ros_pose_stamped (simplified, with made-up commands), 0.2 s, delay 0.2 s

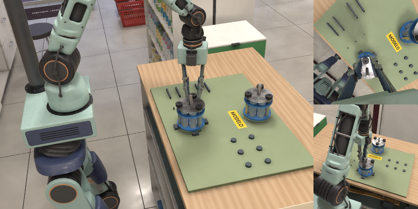R 455 21 134, 0 0 -100, 92 -39 0, 30. Base. Camera 148 -1032 832, 13 82 -56, 98 -21 -7
pose: {position: {x: 0.4549, y: 0.0210, z: 0.1343}, orientation: {x: 0.834, y: 0.552, z: -0.001, w: 0.002}}
gripper: {position: 0.0295}
base: {forward: 0.0000, left: 0.0000, turn_left: 0.000}

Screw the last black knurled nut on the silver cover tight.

pose: {position: {x: 0.4549, y: 0.0210, z: 0.1343}, orientation: {x: 0.596, y: 0.803, z: -0.002, w: 0.001}}
gripper: {position: 0.0146}
base: {forward: -0.0001, left: 0.0001, turn_left: 0.000}
